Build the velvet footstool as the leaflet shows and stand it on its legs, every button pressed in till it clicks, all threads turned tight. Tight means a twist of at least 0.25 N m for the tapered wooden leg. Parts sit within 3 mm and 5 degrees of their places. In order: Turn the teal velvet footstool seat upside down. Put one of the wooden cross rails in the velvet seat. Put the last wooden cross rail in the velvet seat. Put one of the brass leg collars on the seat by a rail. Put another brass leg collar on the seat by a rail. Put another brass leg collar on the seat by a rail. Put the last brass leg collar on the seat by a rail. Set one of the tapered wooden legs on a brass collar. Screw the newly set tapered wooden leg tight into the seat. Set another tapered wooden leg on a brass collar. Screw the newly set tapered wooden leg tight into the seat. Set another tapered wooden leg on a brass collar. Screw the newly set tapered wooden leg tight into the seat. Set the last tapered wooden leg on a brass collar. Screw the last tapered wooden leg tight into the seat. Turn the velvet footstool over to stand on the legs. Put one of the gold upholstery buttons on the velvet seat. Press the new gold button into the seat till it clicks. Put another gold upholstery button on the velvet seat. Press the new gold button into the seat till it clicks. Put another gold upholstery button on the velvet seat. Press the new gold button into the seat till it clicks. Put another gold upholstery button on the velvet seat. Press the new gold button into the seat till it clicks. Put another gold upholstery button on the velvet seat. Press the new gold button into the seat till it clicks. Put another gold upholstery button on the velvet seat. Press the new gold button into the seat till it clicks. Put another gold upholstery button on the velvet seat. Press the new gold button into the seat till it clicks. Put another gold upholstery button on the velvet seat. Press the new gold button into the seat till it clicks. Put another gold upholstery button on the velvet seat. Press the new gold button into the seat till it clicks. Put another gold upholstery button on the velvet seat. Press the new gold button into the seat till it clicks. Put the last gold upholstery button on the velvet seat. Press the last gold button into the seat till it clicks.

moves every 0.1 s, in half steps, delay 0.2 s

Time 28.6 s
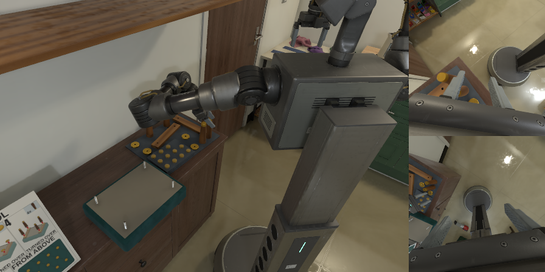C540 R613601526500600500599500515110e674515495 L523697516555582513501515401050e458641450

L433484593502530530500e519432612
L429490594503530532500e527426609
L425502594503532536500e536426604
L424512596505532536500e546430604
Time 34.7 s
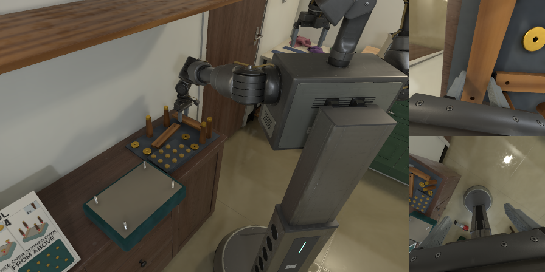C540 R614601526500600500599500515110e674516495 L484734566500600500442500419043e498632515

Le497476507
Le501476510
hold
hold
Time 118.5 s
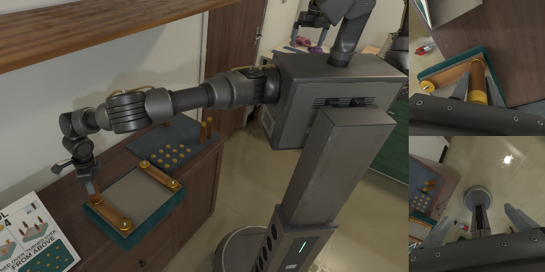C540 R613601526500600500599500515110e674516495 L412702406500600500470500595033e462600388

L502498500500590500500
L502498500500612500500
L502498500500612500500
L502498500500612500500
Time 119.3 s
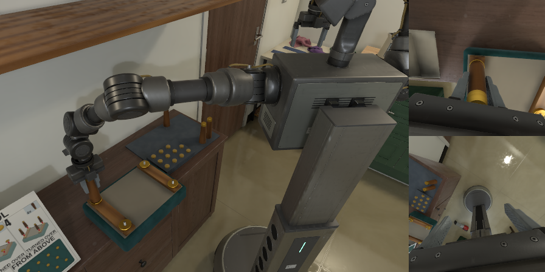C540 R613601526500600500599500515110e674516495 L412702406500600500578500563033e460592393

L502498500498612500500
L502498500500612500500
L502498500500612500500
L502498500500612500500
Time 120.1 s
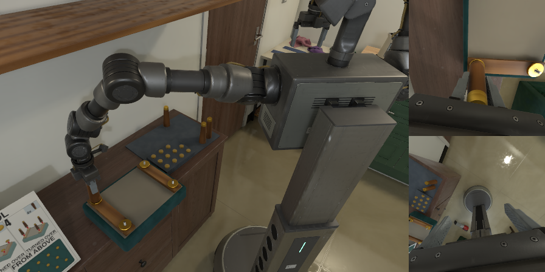C540 R613601526500600500599500515110e674516495 L412702406500600500562500422033e457585403

L502498500500614500500
L502498500500612500500
L502498500500612500500
L502498500500612500500
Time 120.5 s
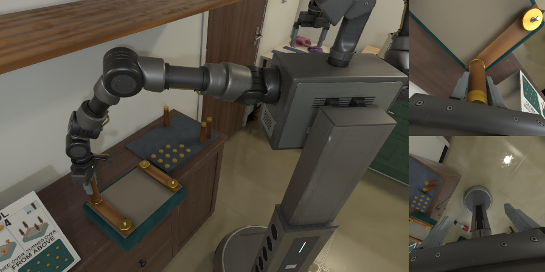C540 R613601526500600500599500515110e674516495 L412702406500600500488500401033e456583408

L502498500500612500500
L502498500500612500500
L502498500500606500511e496498517
L502498500500570500500
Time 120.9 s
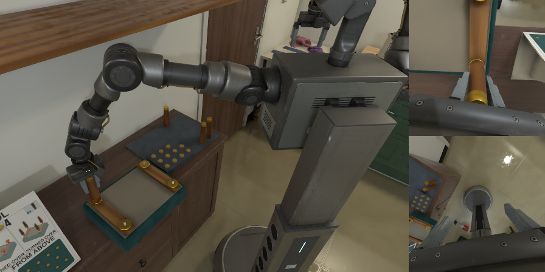C540 R613601526500600500599500515110e674516495 L412702406500600500421500439033e454582414

hold
L500498500500504500500
L500498500500492500500
L500500500500456500500
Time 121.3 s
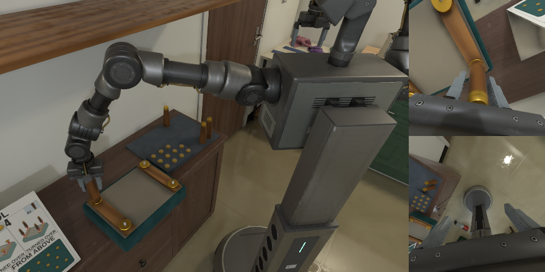C540 R614601526500600500599500515110e674515495 L413702406500600500403500475044e454582416

L500500500500416500500
L500500500500392500500
L500498500500386500500
L500498500500386500500
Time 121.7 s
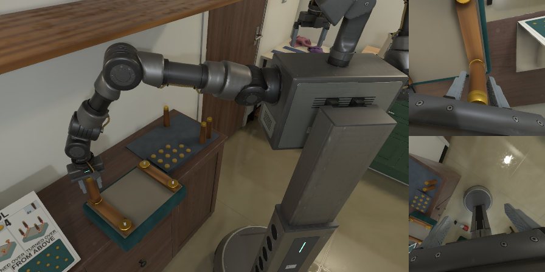C540 R613601526500600500599500515110e674516495 L412702406500600500419500441044e454582414

L500498500500388500500
L500500500500388500500e510504470
L500500500498388500500
L500500500500388500500
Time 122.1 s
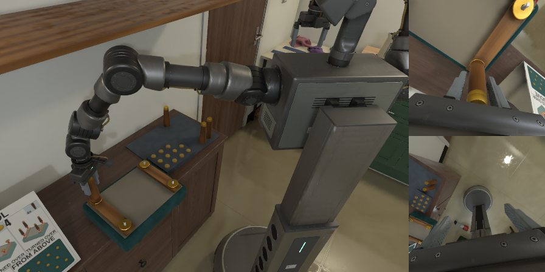C540 R614601526500600500599500515110e674516495 L412702406500600500486500401044e455583410

L502500498500388500500
L500498500500388500500
L500498500498388500500
L500500500500388500500
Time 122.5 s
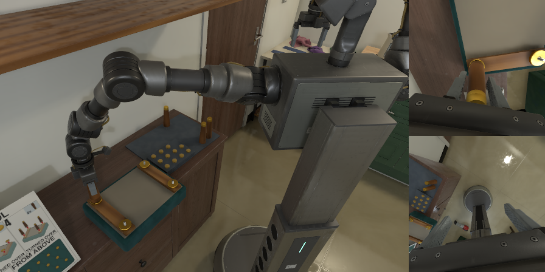C540 R614601526500600500599500515110e674516495 L413702406500600500561500421044e457584404

L500500500500388500500
L500500500500388500500e508522473
L502500500500388500500
L502500500500388500500
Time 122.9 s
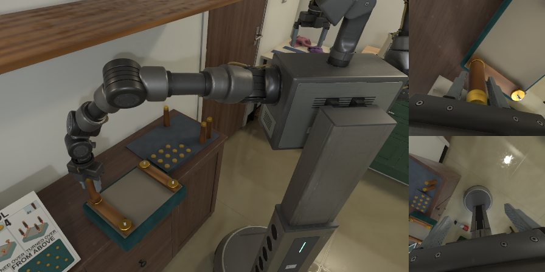C540 R614601526500600500599500515110e674516495 L412702406500600500599500488044e458587400

L500498500500388500500
L500498500500386500500
L500500500500386500500
L502500500500388500500
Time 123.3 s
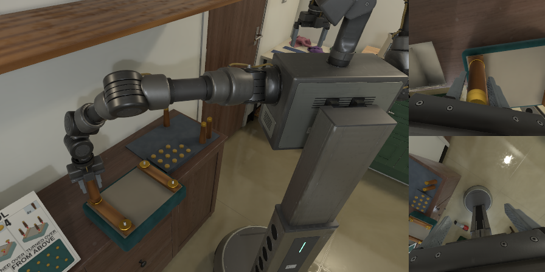C540 R614601526500600500599500515110e674516495 L412702406500600500578500562044e460591394

L500500500500390500500
L500498500500390500500
L500498500500394500500
L500500500502432500500
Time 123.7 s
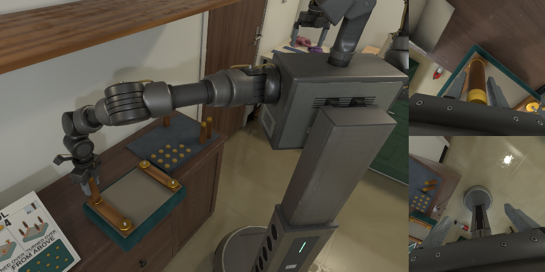C540 R614601526500600500599500515110e674516495 L412702406500600500510500599044e461596391

L500500500500472500500
hold
L502498502500502500460
L500500502500502500460
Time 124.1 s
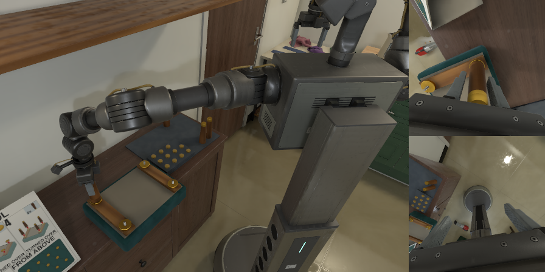C540 R614601526500600500599500515110e674516495 L412702406500600500470500595044e462600389

L500500500500500500460
L500500500500500500466
hold
hold
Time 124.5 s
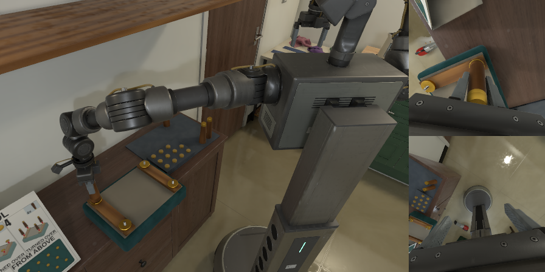C540 R614601526500600500599500515110e674515495 L412702406500600500471500596032e462600389

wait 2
L500500500500544500500
L500500500500588500500
L500500500500610500500e494478513
L500500500500612500500
L500500500500614500500
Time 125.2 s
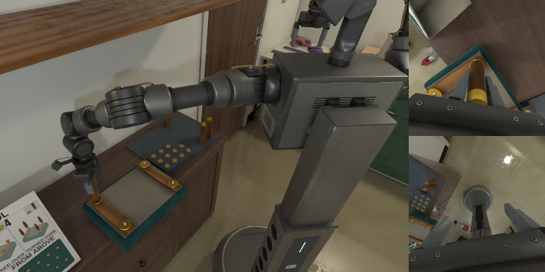C540 R614601526500600500599500515110e674515495 L412702406500600500500500600032e462597390

L500500500500612500500
L500500500500612500500
L500500500500612500500
L500500500500612500500
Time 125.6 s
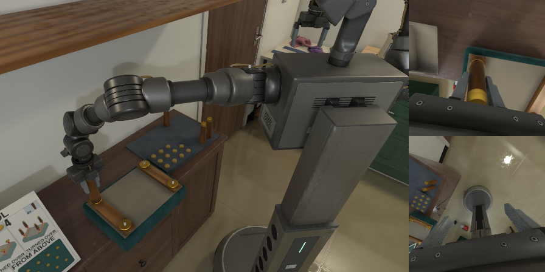C540 R614601526500600500599500515110e674515495 L412702406500600500571500571032e460593393

L500500500498612500500
L502500500498612500500
L502500502498614500500
L502500502500612500500
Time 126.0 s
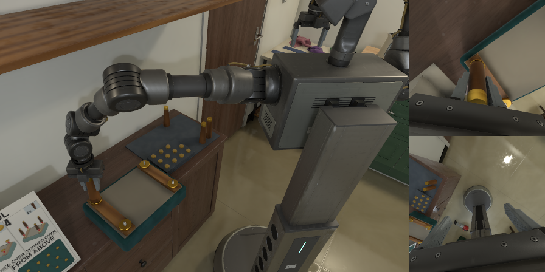C540 R614601526500600500599500515110e674515495 L412702406500600500600500500032e459588398

L502500502500612500500e495490519
L502498502500612500500
L502498500500614500500
L502498500500612500500
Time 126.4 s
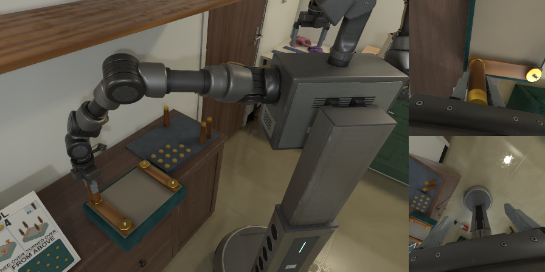C540 R613601526500600500599500515110e674516495 L412702406500600500570500428032e457585403

L502498500500612500500
L502498500500612500500
L502498500500612500500
L502498500500612500500
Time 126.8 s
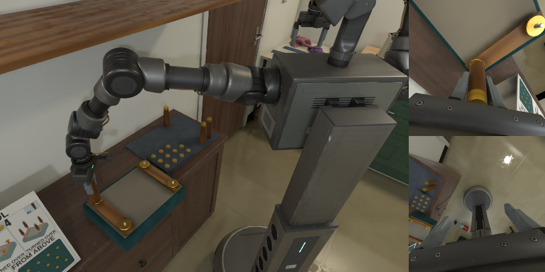C540 R613601526500600500599500515110e674516495 L412702406500600500497500400032e456583408

L502498500498612500500
L502498500498612500500
L502498500498604500511e496498517
L502498500500568500500
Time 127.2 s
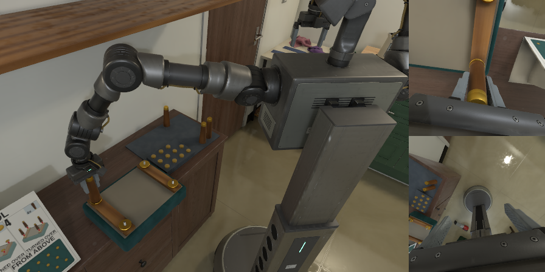C540 R613601526500600500599500515110e674516495 L412702406500600500427500432032e454582414

L502498498500528500500
hold
L500500500498492500500
L500500500498456500500
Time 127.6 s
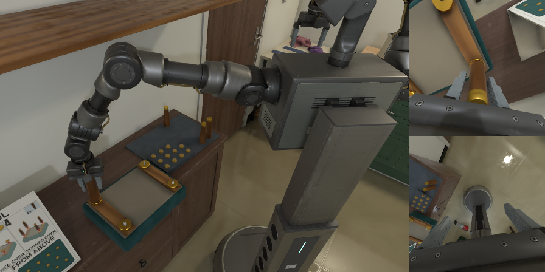C540 R614601526500600500599500515110e674516495 L412702406500600501403500475043e454582416

L500500500500416500500
L500500500500392502500
L500498500500388502500
L502498500500388500500
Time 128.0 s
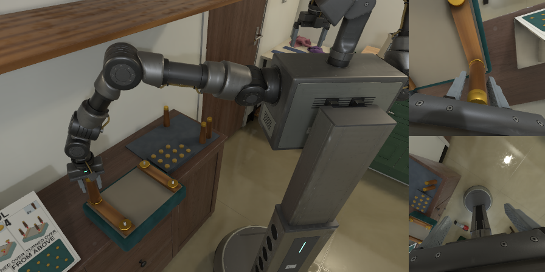C540 R613601526500600500599500515110e674516495 L412702406500600500414500448043e454582414

L502500500500388500500
L500500500500386500500
L500500500500388500500
L500498500500388500500e508510471
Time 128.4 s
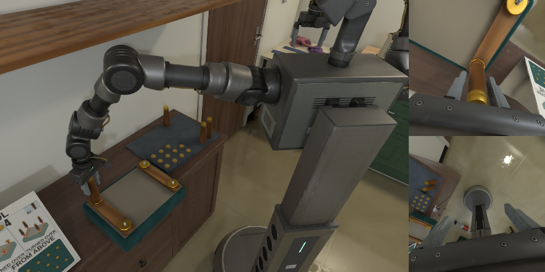C540 R614601526500600500599500515110e674516495 L413702406500600500476500403043e455583410

L500500500500388500500
L500500500500388500500
L500500500500386500500
L500498500500386500500
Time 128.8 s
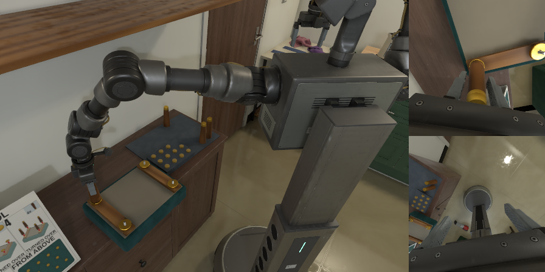C540 R614601526500600500599500515110e674516495 L412702406500600500552500415043e457584404

L500498500500388500500
L500500500500388500500
L502500500500390500500
L502500500500390500500
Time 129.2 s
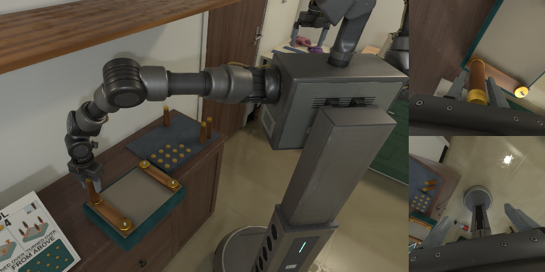C540 R613601526500600500599500515110e674516495 L412702406500600500598500479043e458587399

L500498500500388500500e508526474
L500498500500388500500
L500500500500388500500
L502500500500388500500
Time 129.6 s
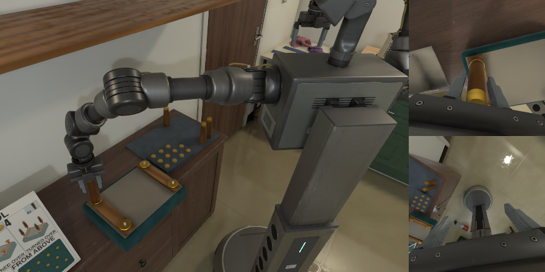C540 R614601526500600500599500515110e674516495 L412702406500600500584500554043e460591394

L500500500500388500500
L500498500500388500500
L500500500502396500500
L500500500502432500500
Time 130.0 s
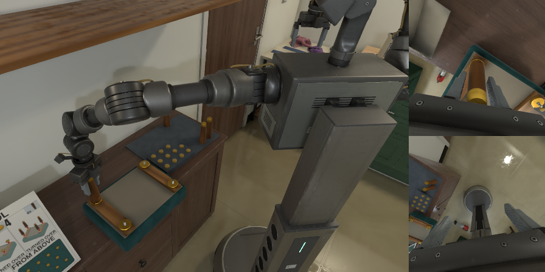C540 R614601526500600500599500515110e674515495 L412702406500600500520500598043e461596390

L500500500500472500500
hold
L500498502500502500460
L502500502500502500460
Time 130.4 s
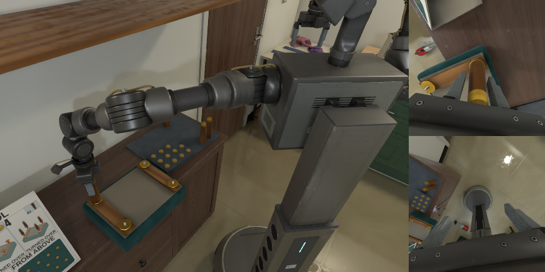C540 R614601526500600500599500515110e674515495 L412702406500600500470500595043e462600389

L500500500500500500460
L500500500500500500467
hold
hold
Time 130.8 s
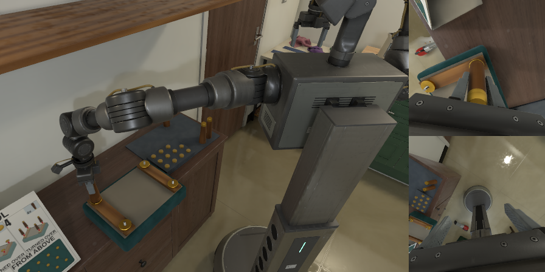C540 R614601526500600500599500515110e674515495 L412702406500600500470500596032e462600389

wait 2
L500500500500544500500
L500500500500588500500
L500500500500610500500
L500500500500612500500
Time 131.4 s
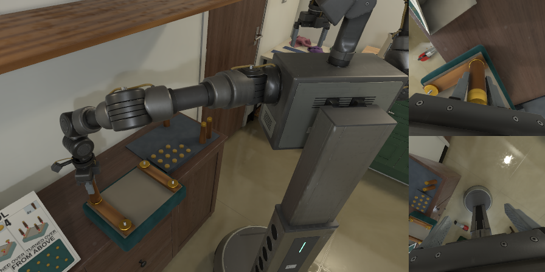C540 R614601526500600500599500515110e674515495 L412702406500600500489500599032e462599389

L500500500500614500500
L500500500500614500500
L500500500500612500500
L500500500500612500500e493482519
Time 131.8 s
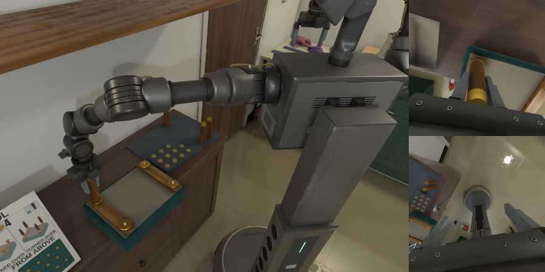C540 R614601526500600500599500515110e674515495 L412702406500600500563500577032e461593393

L500500500498612500500
L502500500498612500500
L502500500498614500500
L502500500500612500500
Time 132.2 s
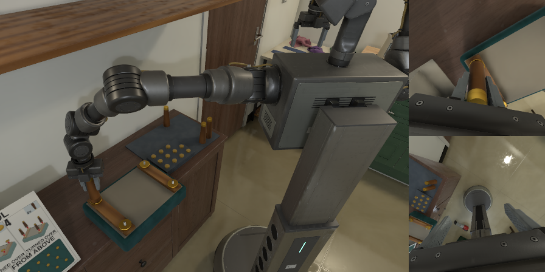C540 R613601526500600500599500515110e674515495 L412702406500600500600500509032e459589397

L502500500500612500500
L502500500500614500500
L502500500500612500500
L502498500500612500500
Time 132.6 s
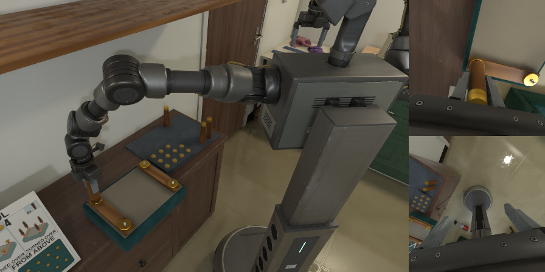C540 R613601526500600500599500515110e674515495 L412702406500600500576500435032e457586402

L502498500500612500500e496492517
L502498500500612500500
L502498500500612500500
L502498500500612500500
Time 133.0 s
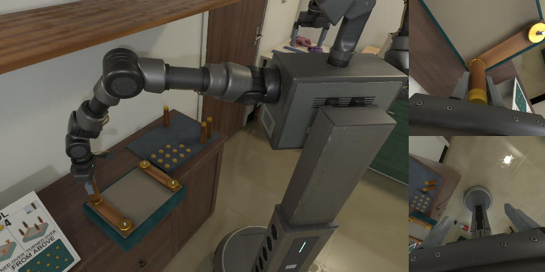C540 R613601526500600500599500515110e674515495 L412702406500600500507500400032e456583407

L502498500500614500500
L502498500500612500500
L502498500500612500500
L502498500500606500511
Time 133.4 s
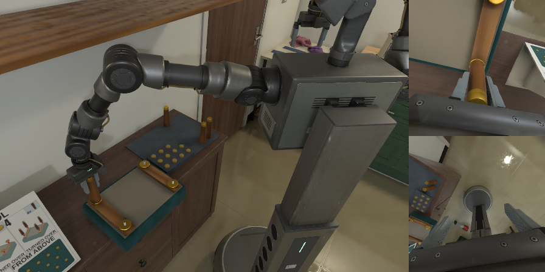C540 R613601526500600500599500515110e674516495 L412702406500600500434500425032e455582412

L502498500500568500500
L502498500500528500500
hold
L500500500500492500500
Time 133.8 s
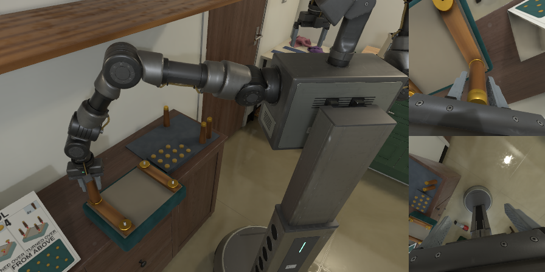C540 R613601526500600500599500515110e674516495 L412702406500600500403500475043e454582416

L500500500500454500500
L500500500500414500500
L500498498500390500500
L500498498500386500500e508502471
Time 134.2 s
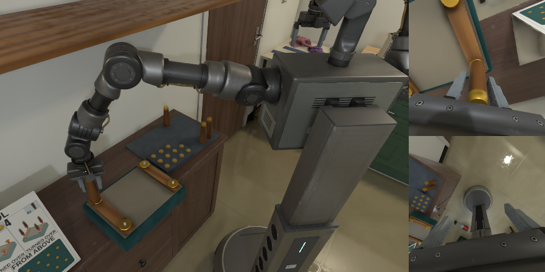C540 R613601526500600500599500515110e674516495 L412702406500600500410500456043e454582416

L500500500500386500500
L502500500500388500500
L502500500498386500500
L500498500498386500500
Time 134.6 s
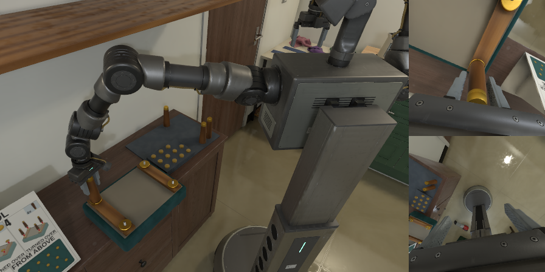C540 R614601526500600500599500515110e674516495 L412702406500600501468501405043e455583410

L500500500500386500500
L500500500500386500500
L500500500500386500500e508516471
L500498500500388500500
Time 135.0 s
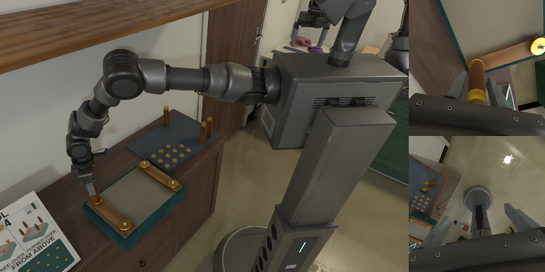C540 R613601526500600500599500515110e674516495 L412702406500600500547500411043e456584406

L500498500500386500500
L500500500500394500500
L500500500500432500500
L502500500500472500500
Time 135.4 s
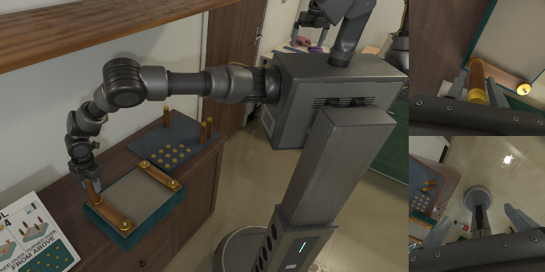C540 R614601526500600500599500515110e674516495 L412702406500600500596500472043e458587400

hold
L502500500500500500460
L500500500500500500460
L500500500500500500460
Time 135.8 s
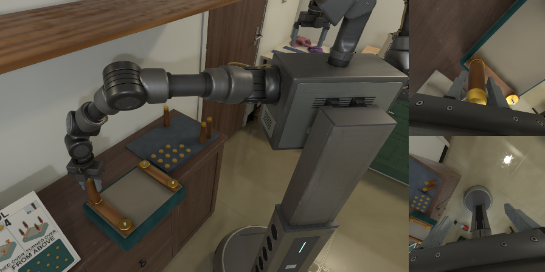C540 R614601526500600500599500515110e674516495 L412702406500600500600500492043e459588398

L502498502500500500490
L502498502500500500490
L502498502500500500490
hold
hold
